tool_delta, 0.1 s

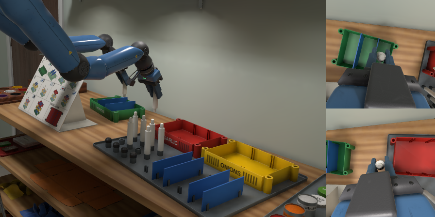R -10 358 1493, 33 85 41, 78 0 -62, 25. L -162 357 1715, 41 85 33, 64 -1 -77, 24. Base. Camera 527, 2 27 96, 100 -6 0

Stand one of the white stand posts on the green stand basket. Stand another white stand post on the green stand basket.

R500500498500500500475 L500500498500500500476 B526550498
